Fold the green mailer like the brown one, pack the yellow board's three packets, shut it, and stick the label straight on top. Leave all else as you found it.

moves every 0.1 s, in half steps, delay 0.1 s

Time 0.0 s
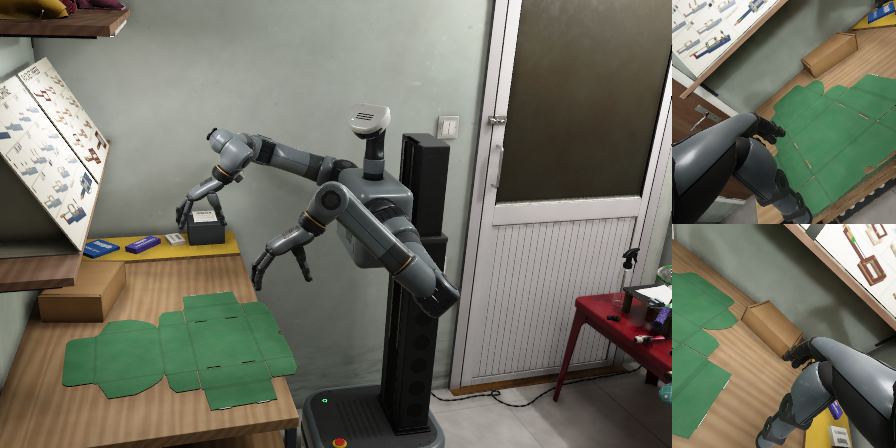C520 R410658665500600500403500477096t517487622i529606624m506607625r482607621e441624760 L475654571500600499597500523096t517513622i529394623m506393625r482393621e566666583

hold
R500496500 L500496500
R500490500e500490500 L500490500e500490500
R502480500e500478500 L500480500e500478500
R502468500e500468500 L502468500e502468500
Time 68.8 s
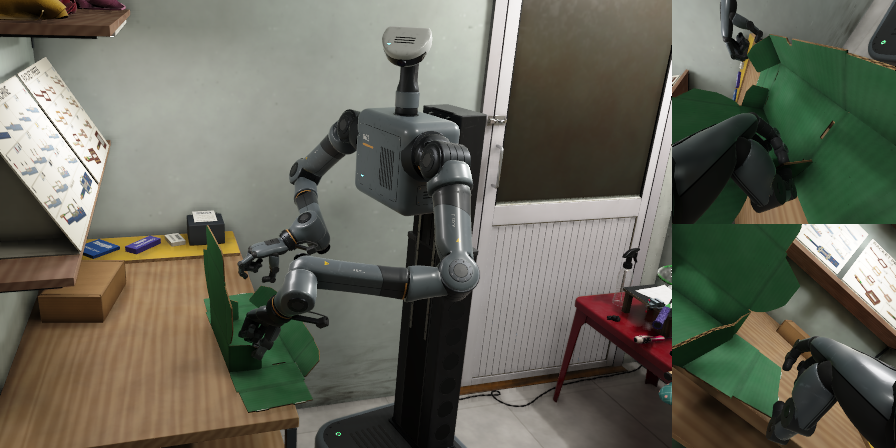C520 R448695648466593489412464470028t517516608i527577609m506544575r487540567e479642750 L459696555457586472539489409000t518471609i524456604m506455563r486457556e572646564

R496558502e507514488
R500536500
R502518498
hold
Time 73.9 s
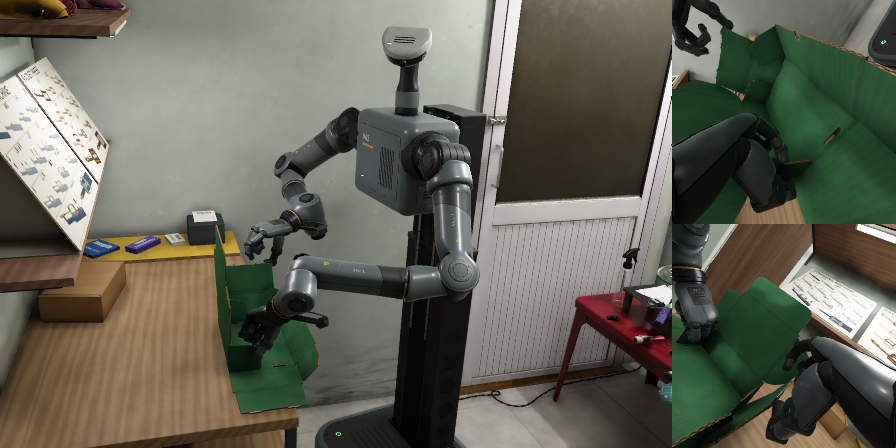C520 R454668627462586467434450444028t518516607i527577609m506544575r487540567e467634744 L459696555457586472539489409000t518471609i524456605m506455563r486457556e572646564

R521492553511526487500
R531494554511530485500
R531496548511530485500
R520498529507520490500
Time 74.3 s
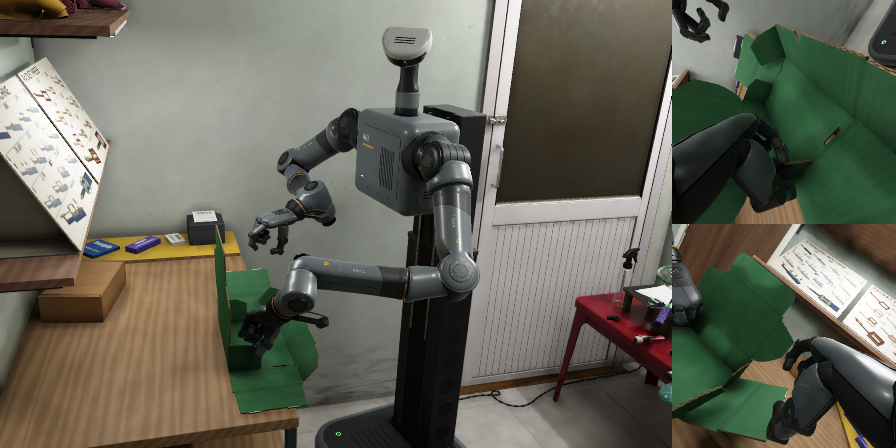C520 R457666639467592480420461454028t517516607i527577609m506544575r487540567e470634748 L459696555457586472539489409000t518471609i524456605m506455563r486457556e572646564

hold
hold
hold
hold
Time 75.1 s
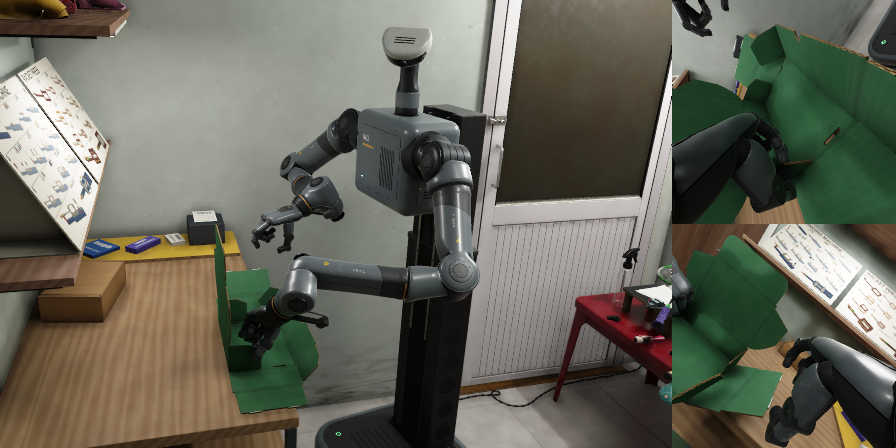C520 R460666643469594485415466460047t517507616i528592614m506549589r487540575e472636747 L459696555457586472539489409000t518471609i524456605m506455563r486457556e572646564

Rt501462488i503530492m500575509r493587521
Rt501477487i502517493m500548493
Rm500518493
Rt500497496m500505497r499511494
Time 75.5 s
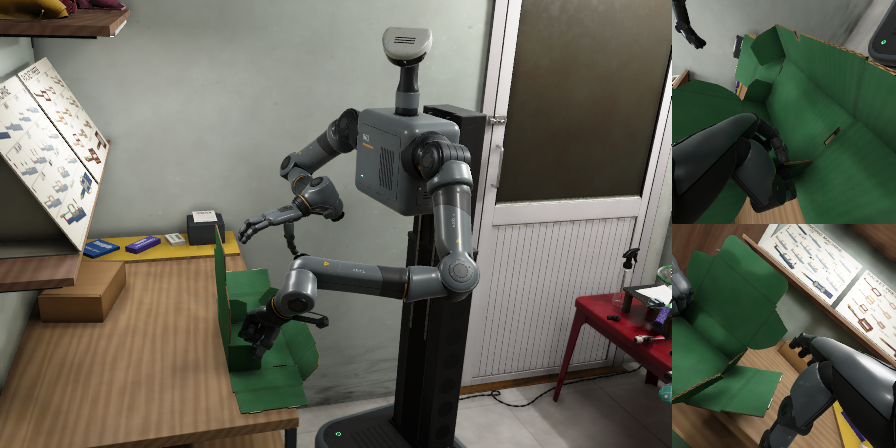C520 R460666643469594485415466460096t517465608i532629607m506628609r480625608e472636747 L459696555457586472539489409000t518471609i524456605m506455563r486457556e572646564

hold
R502504502500502500500t500502501i500496503m500497502r500498502
R505516516492506500500t500506506i499490508m500491508r501492507
R510528533482510499500t500512509i498487510m500489509r501488510
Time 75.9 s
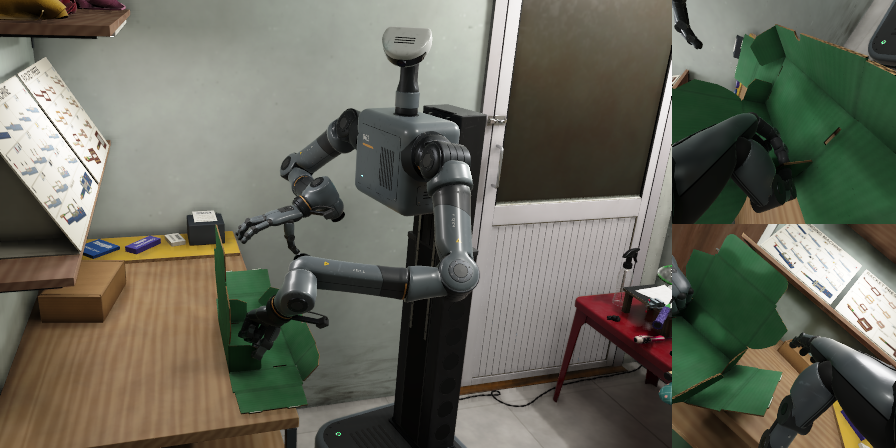C520 R460667644469594485414465462096t517464607i532628608m506629608r480629606e472637747 L459696555457586472539489409000t518471609i524456605m506455563r486457556e572646564

R514536541478512499500t500511508i499488509m500489509r501488509e533486550 L502506500
R514538541478512501500t500505504i499495504m500495504r501495504e531484546
R512538539480512501500i500497502m500495503r500496503e532486540
R514540535480512499500m500497502
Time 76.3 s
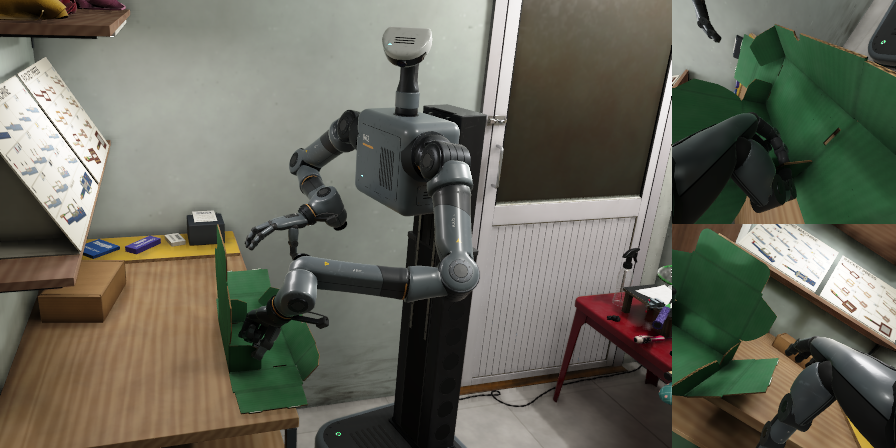C520 R463674652467591473412461475096t517475616i530616618m506618618r481617615e478634757 L459697555457586472539489409000t518471609i524456605m506455563r486457556e572647564

R510546527482510497500t500501500r500498501
R507554516484506497500
R502562506486504497500t500504500
R500566496488502497500t500501500i500498501m500499500e507516490
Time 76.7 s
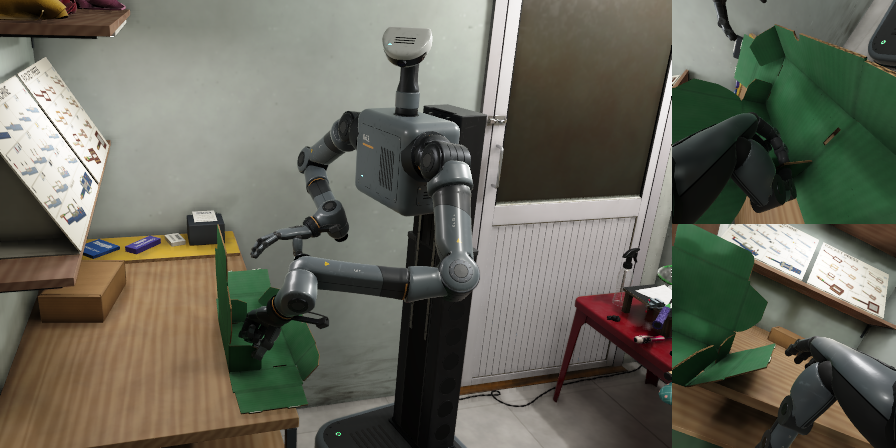C520 R465685656467587464410459486096t517477617i530615618m506616620r481615616e485633763 L459697555457586472539489409000t518471609i524456605m506455563r486457556e572647564

R501556484492500498500t499505502i500496502m500498501
R502538474494500498500t499500500i500499500m500501500
R508510462m500501500
R513484453i500502499
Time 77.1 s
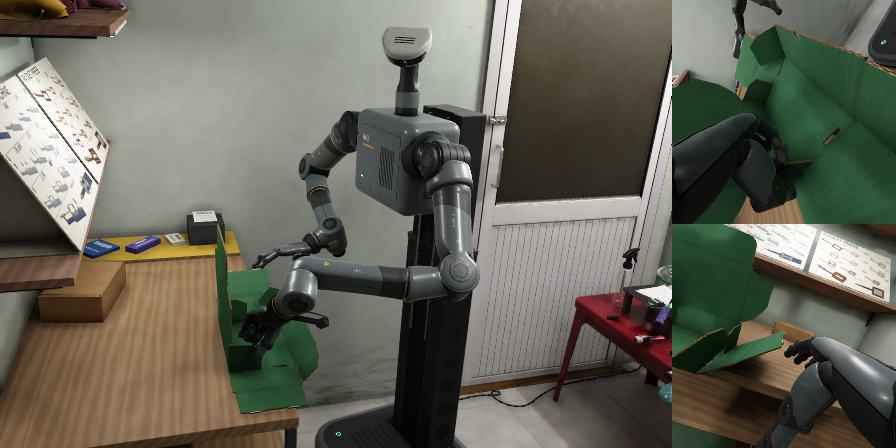C520 R465695652468585459409460489096t517480618i530613619m506615620r481615616e486638760 L459697555457586472539489409000t518471609i524456605m506455563r486457556e572646564

R513472447504500504500t500499500
R513470443507502510500e499544444
R513470443513502517500e500546430
R513472443519504521500e503548422
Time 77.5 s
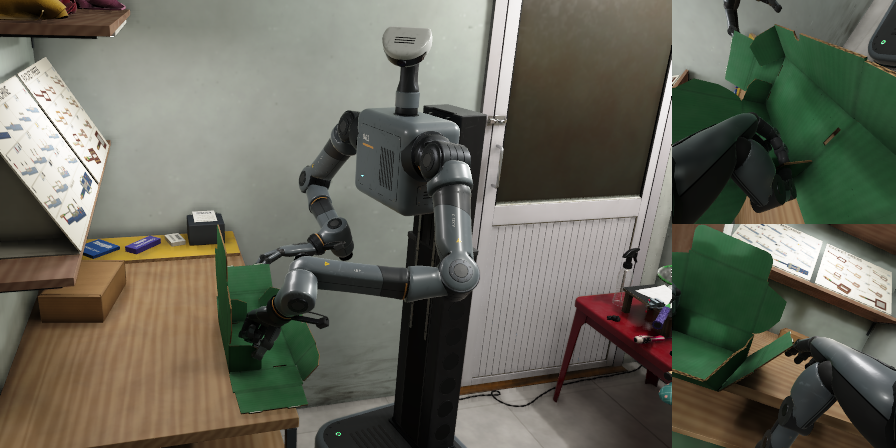C520 R468689641463585462411456489096t516479617i530615618m506616620r481615616e487647750 L459697555457586472539489409000t518471609i524456605m506455563r486457556e572646564

R513474441523504525500e505544412 Lt503487494i499514486
R513478441525504525500e505538410
R513486441523504523500e505530412
R513492443517504519500
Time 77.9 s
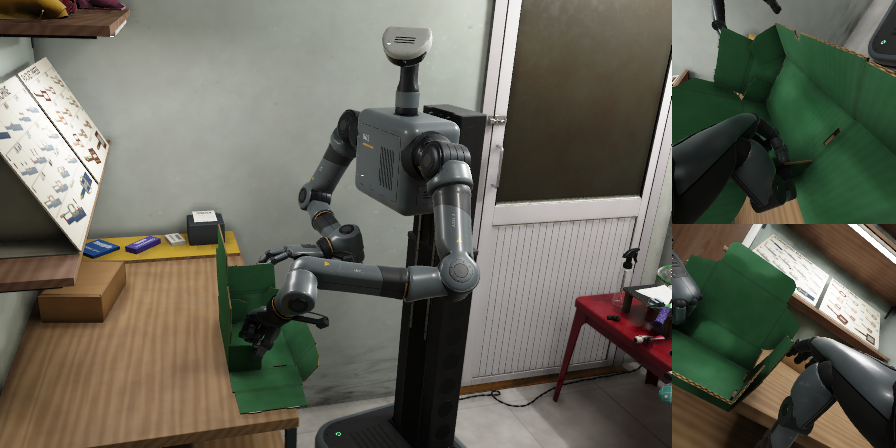C520 R471684629447581477420443483096t516479617i530614619m506616620r481615616e488656732 L459697555457586472539489409000t518471609i524456605m506455563r486457556e572646564

R511496449511506513500
R511500457504506506500t500504502i500498502m500497502r500497502
R506502466500504504500i500499500m500498500r500496502
R504502474500504502500t500511504i500495502m500496501
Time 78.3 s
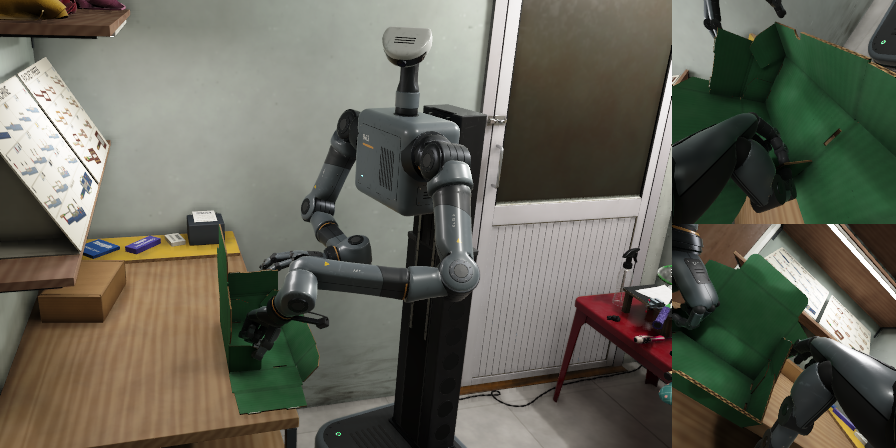C520 R473683619439578485424437482096t517480618i530613620m506615621r481614617e491660717 L459697555457586472539489409000t518471609i524456605m506455563r486457556e572646564

R501502484500502502500t500519505i499491503m500494501
Rt500518504i500491503m500494502
Ri500494502r500496503
Rt501505501i500496501m500499501
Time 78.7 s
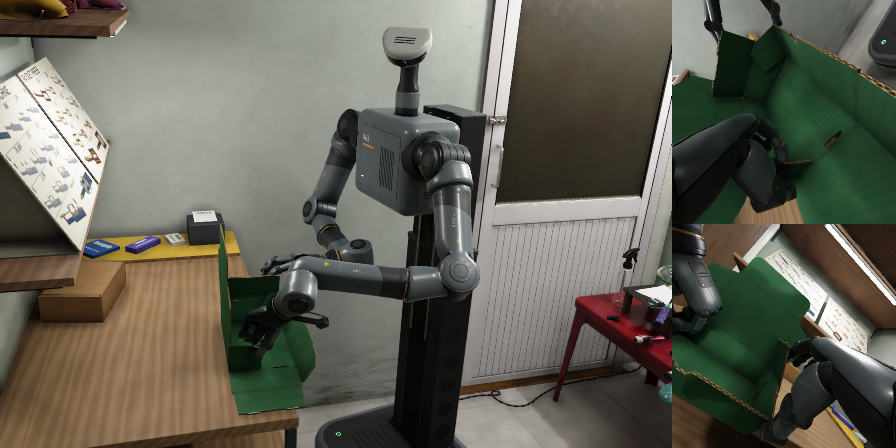C520 R473683616437577486425436484093t516497623i529606622m506608622r482611618e492661712 L459697555457586472539489409000t518471609i524456605m506455563r486457556e572646564

Rt501500500i500498501
Rt500497500i500499501r500498501
Rt500498500i500498501
R498502492500500500500t500510501i500492502m500496501
R497502486500500502500i500491502m500495501r500498500
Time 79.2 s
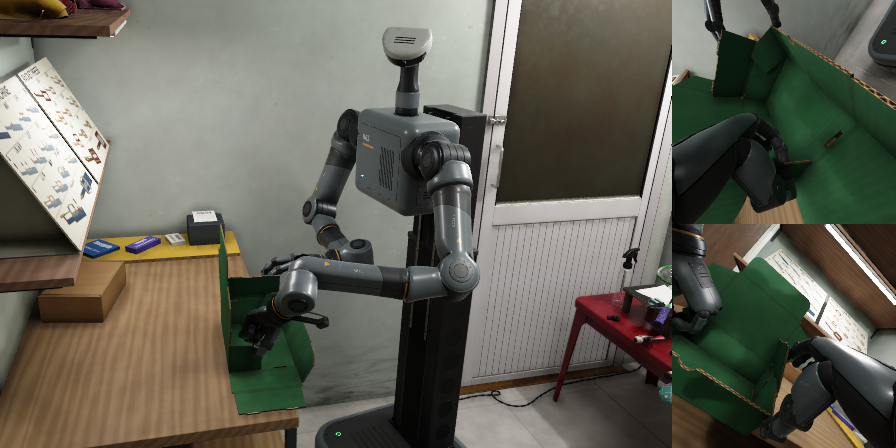C520 R473683616437577486425436484093t517498623i529606622m506608623r482608621e492661712 L459697555457586472539489409000t518471609i524456605m506455563r486457556e572646564

R497502484500500506500t500488498i500500501m500497501r500497500
R495504484500500508500t500487499i500496502m500495501r501494500
R495504486500500508500i500496502r500495500
R493504488497500510500t500503500i499493502m500496501r500498500
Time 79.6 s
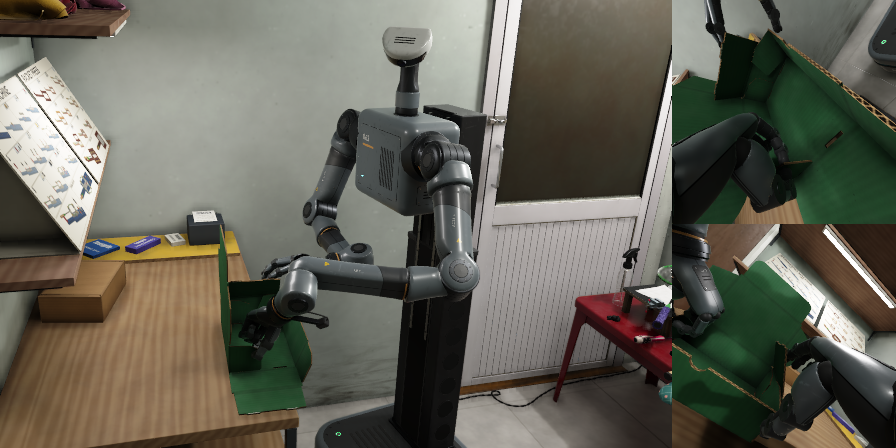C520 R473683614434574486428433485093t517494623i529603624m506604624r482604621e493661709 L459697555457586472539489409000t518471609i524456605m506455563r486457556e572647564

R493504490497498512500t500503501i500498501m500499501r500495500
R493504490497498514500t500509502i500497501m500498501r501494500
R491504489497498514500t500516502i500492501m500495500r501493500
R491504489497498514500t501528502i499486502m500492500
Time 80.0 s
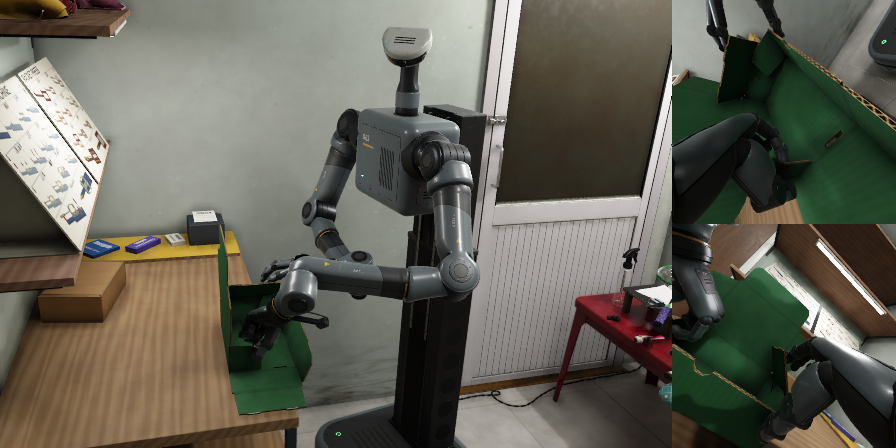C520 R471684611428567484434426486088t517495624i528598626m506600625r483598621e492661707 L459697555457586472539489409000t518471609i524456605m506455563r486457556e572647564

R493504490499496510500t502526501i499485501m500493500e489494489
R493504490500496502500t502514500i499490500r500499500e488494493
R493504488503494490500t501500499m500499500r500498500
R495504486507492478500t501492499i500500499m500501500r500497500
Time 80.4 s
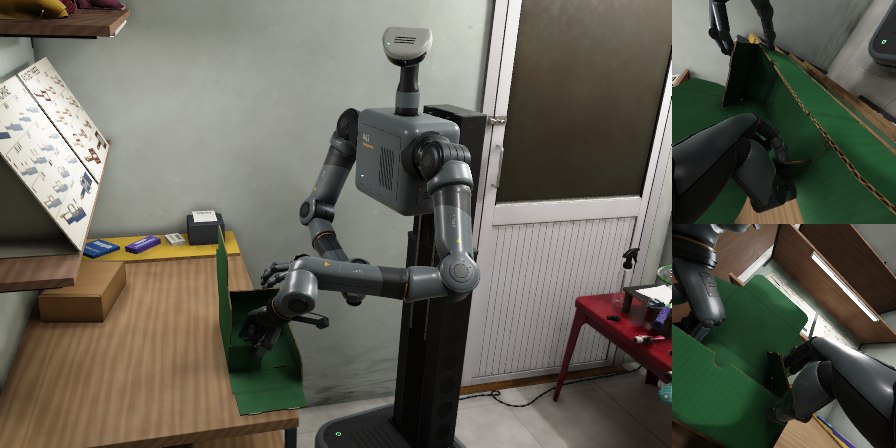C520 R469684609424562482439422486057t516516626i527587627m506592625r483594621e490660705 L459697554457586472540489409000t518471609i524456605m506455563r486457556e572646564

R495504486510490473500t501489499i501503499r500496500
R495504488512490471500t500494499m500500499r500495500
R494504492516490469500t500499499i500503499
R492504494518490469500t500501500i500500499
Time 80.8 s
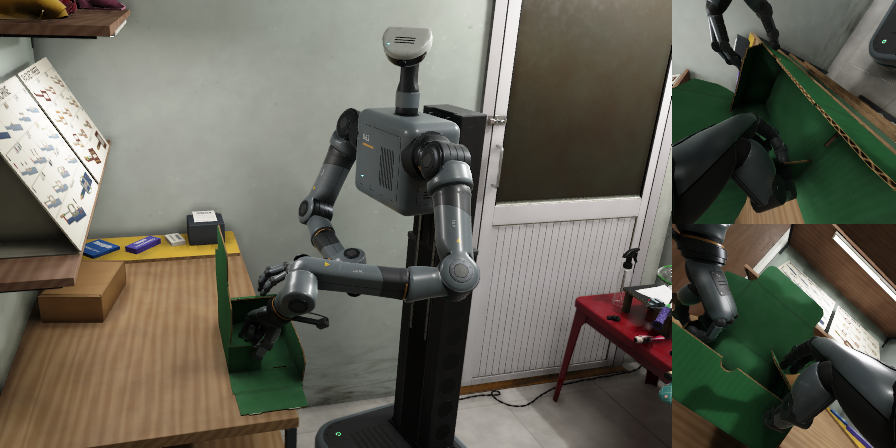C520 R469685606438576482428435477067t517507625i527589625m506593625r484590621e489660707 L459697554457586472540490409000t518471609i524456605m506455563r486457556e572646564

R492504494520490471500t500502500i500498500m500498500r500498500e490496501
R492506494522490473500t500502499i500497500m500497500r500497500
R494506496525488479500t500503499i500497500m500497500
R494506498527488484500t500504499i500496500m500497500r500497500
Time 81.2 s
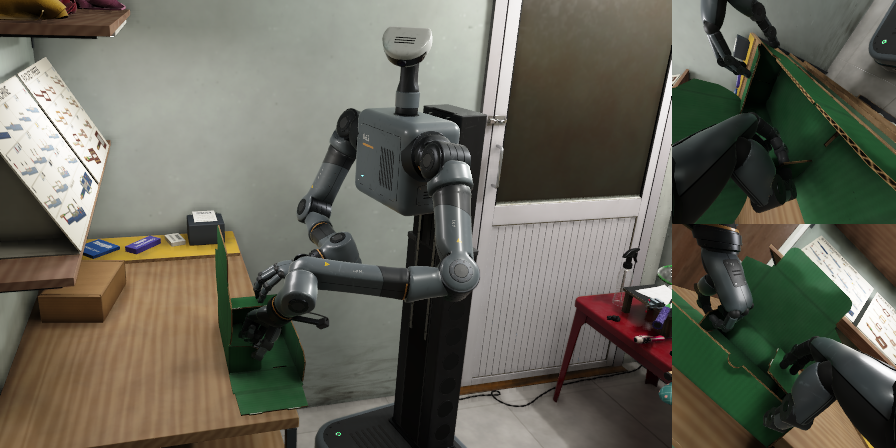C520 R468687606457590490418456463064t517509624i527588625m506591624r484587621e488659707 L459697555457586472540489409000t518471609i524456605m506455563r486457556e572647564

R496508498529486486500t500507500i500494500m500495500
R496508500533486488500t500508500i499492500m500494500r500495500
R494508500535486488500t500509499i499492500m500494500
R494508500531488490500t500510499i499491500m500494500r501494500
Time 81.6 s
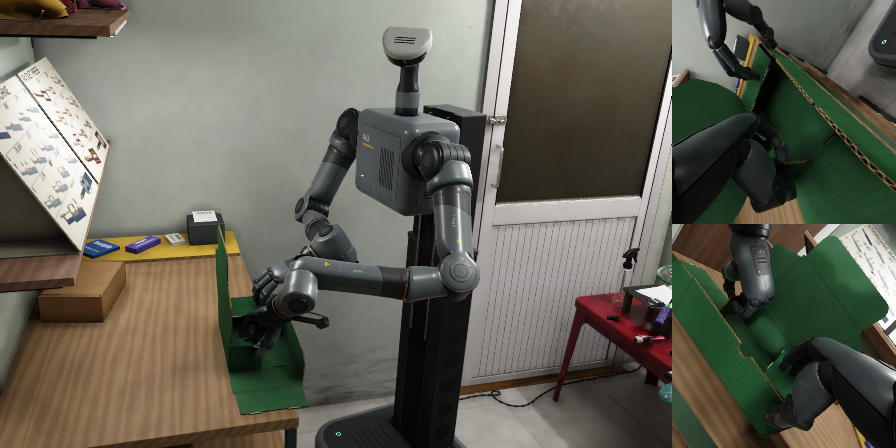C520 R468688606467594507419475447054t517514624i527584625m506586624r484583621e486658704 L459697555457586472539489409000t518471609i524456605m506455563r486457556e572647564

R498506500518492493500t500509499i499493500m500494500r500494500
Rt500505500r501494500
Rt500503500m500495500r501494500
Rt500502500
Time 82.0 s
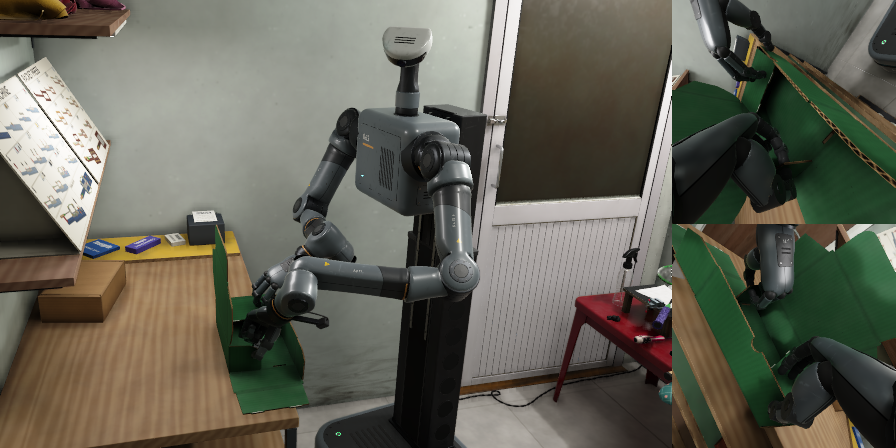C520 R468689606470594519422487439042t517520623i526576625m506581624r485576621e485657701 L459697555457586472539489409000t518471609i524456605m506455563r486457556e572646564

R496500500502500498500t500501500m500496500r500497500 Lt502489495i499513488
R494496502511500489500t500498500i500502500m500499500r500502500 Lt502491496i499512489
R490492501517500477500t500491500i501508500m500504500r499510500e493492478 Lt502492496i499511490
R490490499522498471500t500487500i501511500m500508500r499513500 Lt502493497i499510491
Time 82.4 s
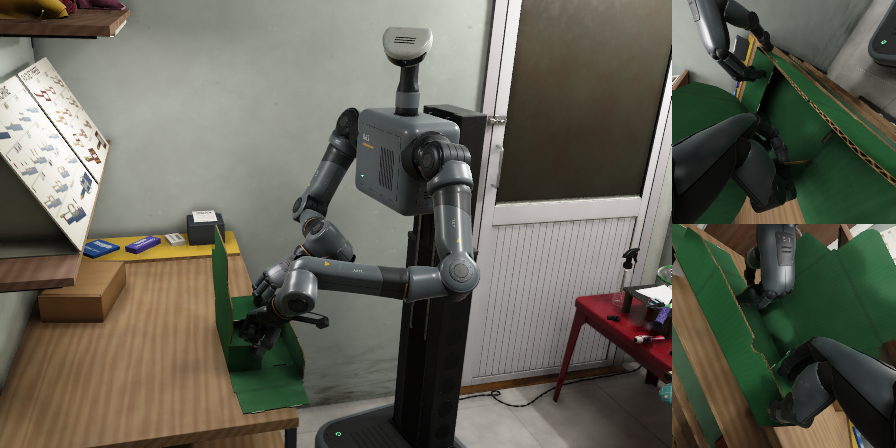C520 R467689606473594521421492439041t517519624i526575625m506579625r485572621e485657700 L459697555457586472539489409000t518471609i524456605m506455563r486457556e572646564

R490488499524496471500i501511500m500509500r499512500 Lt502494497i499509492
R492490500522492473500i501508500
R492490502519488477500t500499500i500504500m500501500r500502500 Lt502495497i500508493
R492492504517482479500t500496500i501507499m500503500r500504500e475480487
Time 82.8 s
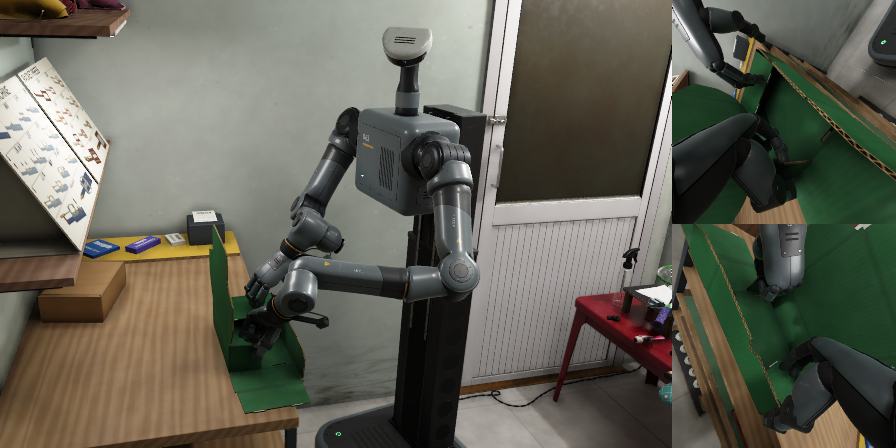C520 R466686607492593536424518437063t517507624i527586625m506587624r484586621e484654694 L459697555457586472539489409000t518471609i524456605m506455563r486457556e572646564

R492494504515478481500i501506499e458474496
R492496504511474483500e454472503 Li499508494
R492498506509472484500r500502500e457472510
R494498506507470486500m500501500e469478512
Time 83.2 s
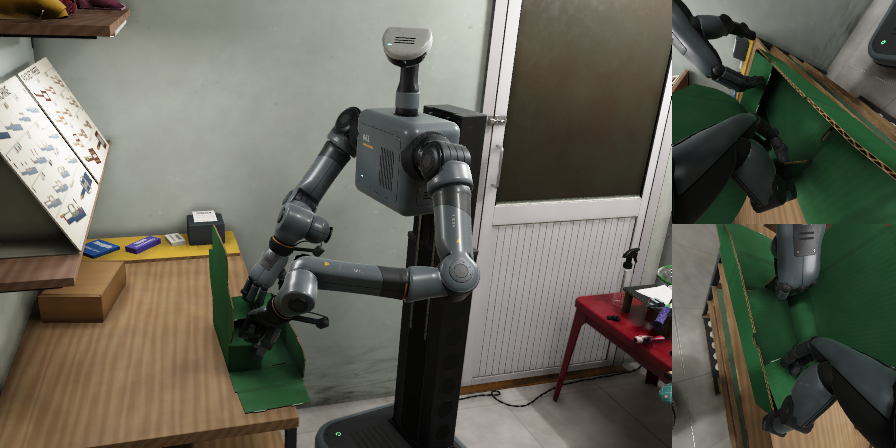C520 R465685608498589546439535429071t517504624i528593624m506589624r484590621e476649692 L459697555457586472539489409000t518471609i524456605m506455563r486457556e572647564

R494500506505468488500t500501500i500496501m500499500r500499500
R492504504501466488500t500504500i500495501r500498500
R492504506499466488500t500509500i499492501m500497500 Lt501496497
R490506505497468488500t500514500i499490501m500496500
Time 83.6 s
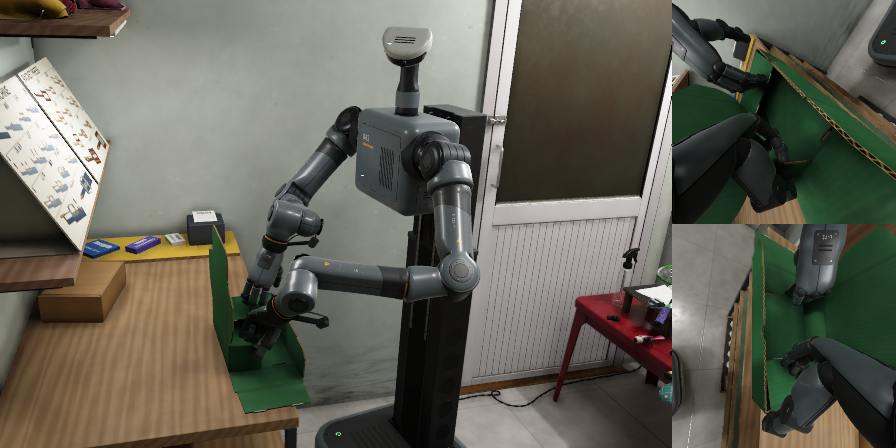C520 R463685609494588548462542418069t517505624i528592624m506589624r484589621e471646695 L459697555457586472539489409000t518471609i524456605m506455563r486457556e572646564

R490508505495468488500t500498500i500498500m500500501
R490508503493466488500
R490510503491468487500m500504501
R488514503489470489500m500505501
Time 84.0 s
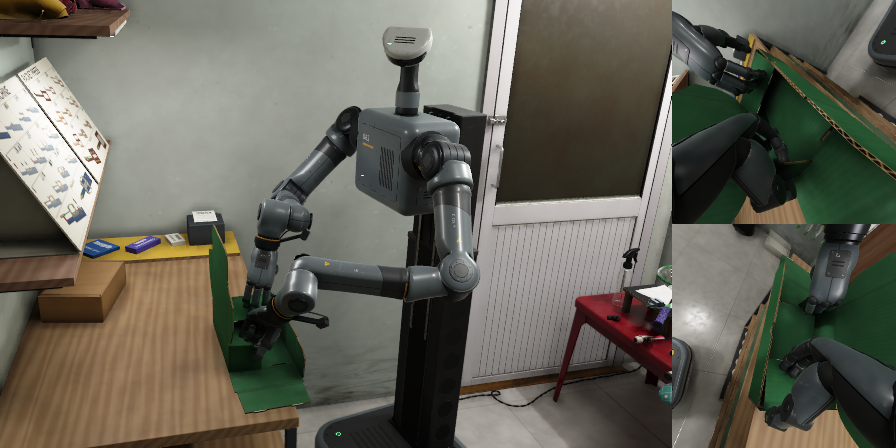C520 R461686610491590542487541410060t517509624i527587625m506585624r484589621e469645700 L459697555457586472539489409000t518471609i524456605m506455563r486457556e572646564

R488516505487470489500t500502500i500497500m500498500r500498500
R490520505485472487500t500504500i500495500m500495500r500495500
R490524505481476487500m500495500
R490526505479478487500t500504500i500495500m500495500r500495500
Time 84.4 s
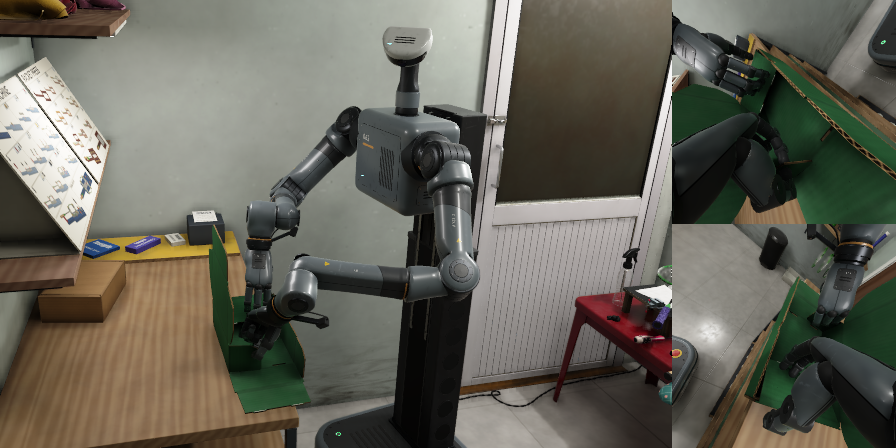C520 R459689610490595530511531406061t517507624i527586625m506585624r484587621e468645706 L459697555457586472539489409000t518471609i524456605m506455563r486457556e572646564

R492526508479480489500t500504500i500495500m500495500r500495500
R491528510482486491500i500495500m500495500r500495500
R493528512486490493500t500504500i500495500m500501501r500495500
R495526510492494496500t500504500i500495500r500495500 L500504498
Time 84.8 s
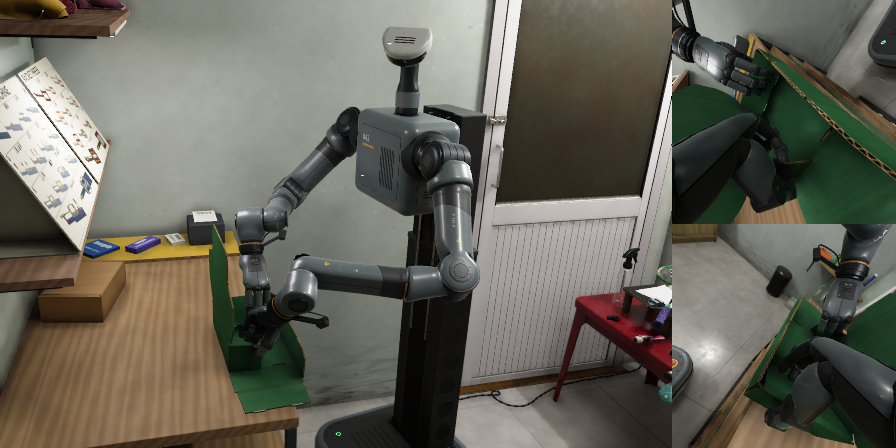C520 R457694611495599514527515405051t517512624i527580625m506578624r484581621e469647713 L459697555457586472539489409000t518471609i524456605m506455563r486457556e572646564

R500524506t500504500i500495500m500502500r500495500 L498502498
R500520502502500500500t500504500i500501500r500495500
R500516500504500500500t500504500i500501500r500495500 L498500498
R500510500504500500500t500504500i500502500r500499500 L498500498
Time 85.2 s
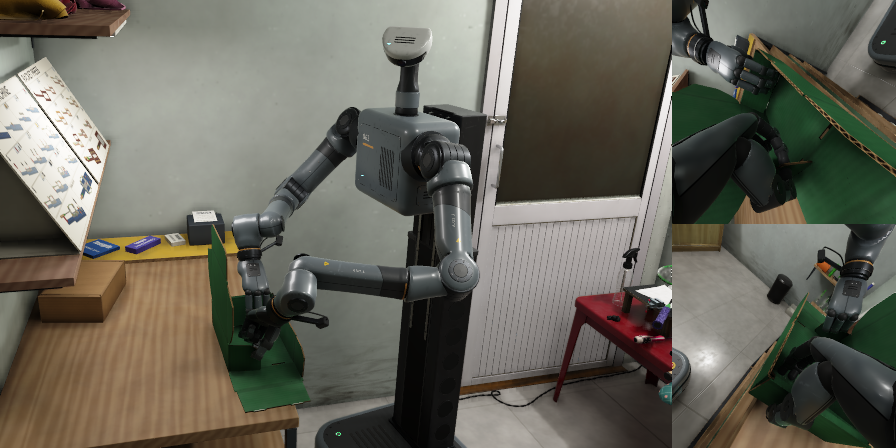C520 R457698612496599510530511405045t517516624i526576625m506580625r485575621e470648715 L459697555457586472539489409000t518471609i524456605m506455563r486457556e572646564

R500508502t500505500
R500506506492500498500t500503499i500498500m500499500r500499500 L498500500
R498504508482500495500t500506499i500496500m500498500
R497500510475500491500t500506499i500495500
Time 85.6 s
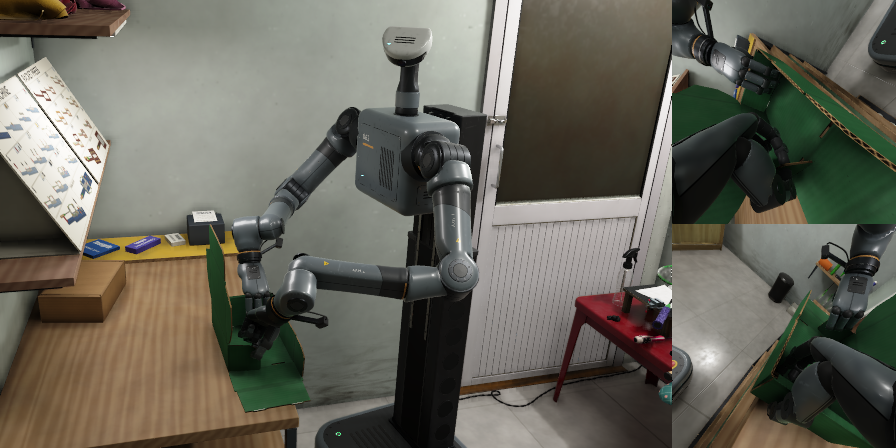C520 R457700612497599510530510405043t517519624i526577625m506580624r485574621e471648716 L458696554457586472539489409000t518471609i524456605m506455563r486457556e571646564

R495500512469500488500t500507499i500495499m500497500
R495500514465500490500t501507499i500494499m500497500r500497499
R495498512467500490500t501508499i500494499m500496500r500497499
R498500508480502493500t501507499i500494500r500496499
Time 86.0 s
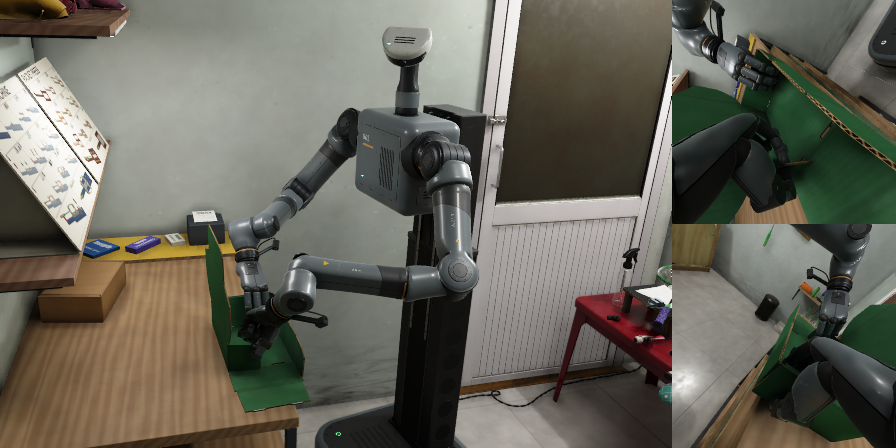C520 R457700614504599487531487406034t517524623i526573624m506577624r485574621e475650725 L458696555457586472539489409000t518471609i524456605m506455563r486457556e571646564

R498500502492502498500t501508498i500493499m500496499
Rt501509498i499493499m500496499
R500500498t501510498i499493498m500496499r500497500
hold
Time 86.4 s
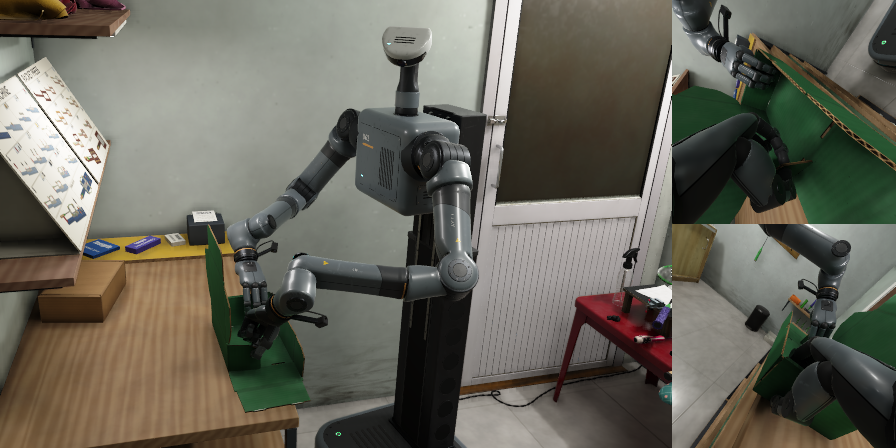C520 R456700615507597478529477407026t517528622i526569624m506572624r485571621e477651728 L458696555457586472539489409000t518471609i524456605m506455563r486457556e571646564

Ri500493499m500498500r500497500
Rt500509498m500498500r500497499
Rt501513497i499491498m500497500r500496499
R500500500498500500500t501514496r500496499
